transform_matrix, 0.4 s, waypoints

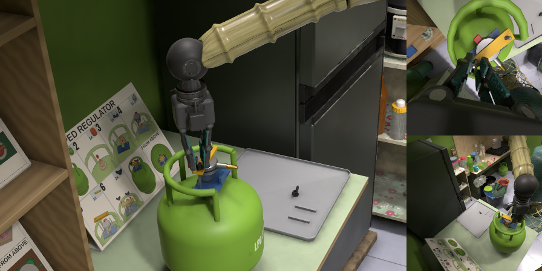R 740 73 356, 0 1 -100, -78 -62 0, 17. Camera 131 1133 1167, 41 -74 -53, -89 -45 -7
matrix: 0.622 -0.783 -0.005 0.740 -0.783 -0.622 0.005 0.073 -0.007 0.001 -1.000 0.356; gripper: 0.017

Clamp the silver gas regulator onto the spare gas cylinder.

matrix: 0.626 -0.780 -0.003 0.740 -0.780 -0.626 0.000 0.073 -0.002 0.002 -1.000 0.356; gripper: 0.045
